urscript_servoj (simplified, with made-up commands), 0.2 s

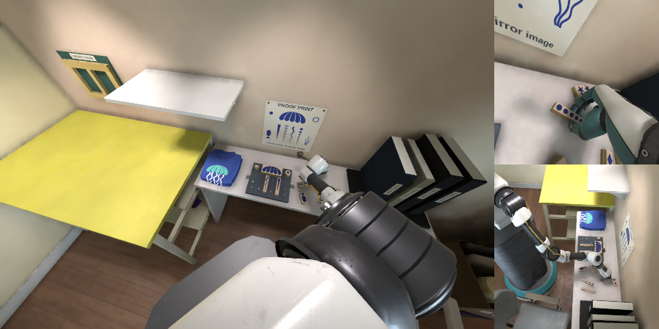R joints -1 39 53 3 -46 81, 287 -675 21, 0 0 -100, 17 -99 0, 16, tips 15 31 124, 24 62 126, 6 63 125, -10 40 66, -21 39 60. Torso joints 410. Base. Head -34 52. Camera 56 -49 806, 51 -35 -79, -57 -82 0
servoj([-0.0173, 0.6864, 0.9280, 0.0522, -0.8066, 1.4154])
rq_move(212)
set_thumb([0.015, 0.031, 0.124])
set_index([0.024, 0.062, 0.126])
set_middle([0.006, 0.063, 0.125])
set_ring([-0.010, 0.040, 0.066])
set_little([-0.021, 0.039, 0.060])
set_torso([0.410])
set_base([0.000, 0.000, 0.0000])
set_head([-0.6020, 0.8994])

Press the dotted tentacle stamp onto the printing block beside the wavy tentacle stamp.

servoj([-0.0181, 0.6873, 0.9310, 0.0532, -0.8094, 1.4155])
rq_move(254)
set_thumb([0.016, 0.044, 0.121])
set_index([0.023, 0.059, 0.124])
set_middle([0.006, 0.060, 0.124])
set_ring([-0.010, 0.040, 0.063])
set_little([-0.021, 0.039, 0.057])
set_base([0.000, 0.000, -0.0001])
set_head([-0.5991, 0.8985])
